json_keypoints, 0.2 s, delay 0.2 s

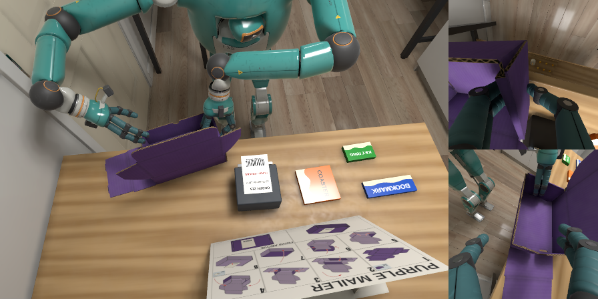R 493 -322 121, -5 68 -74, 83 44 35, 115, tips 0 -67 146, 12 65 147, -12 65 147. L 491 -92 30, 36 -12 -92, -17 97 -19, 9, tips 0 13 144, 12 -14 145, -12 -12 145. Base. Camera 921 -18 789, -45 -6 -89, 1 100 -8
{"right": {"points": [498.9, -402.7, 209.1, 437.4, -351.3, 97.2, 549.0, -292.0, 144.4], "thumb": [0.0, -67.1, 145.6], "index": [11.5, 65.3, 147.0], "middle": [-11.5, 64.5, 146.8]}, "left": {"points": [447.2, -77.0, 140.9, 488.1, -77.8, 27.2, 493.0, -105.6, 32.8], "thumb": [0.0, 12.9, 143.6], "index": [11.5, -14.2, 145.3], "middle": [-11.5, -12.0, 145.0]}, "base": [0.0, 0.0, 0.000]}

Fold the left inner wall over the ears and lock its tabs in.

{"right": {"points": [498.4, -376.4, 222.4, 453.7, -335.5, 101.8, 529.7, -259.6, 162.5], "thumb": [0.0, -61.8, 145.6], "index": [11.5, 58.1, 146.8], "middle": [-11.5, 58.2, 146.7]}, "left": {"points": [467.8, -60.6, 141.0, 508.2, -72.1, 28.1, 508.5, -91.7, 32.0], "thumb": [0.0, 1.3, 138.7], "index": [11.5, -6.4, 141.6], "middle": [-11.5, -0.5, 140.3]}}
